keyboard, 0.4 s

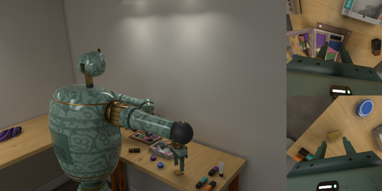R 139 793 1165, 0 100 0, -36 0 93, 52. L -9 778 1540, -1 100 6, -68 4 -73, 39. Base. Camera 837, -2 31 95, 100 7 0

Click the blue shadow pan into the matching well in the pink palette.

L> f18 x39
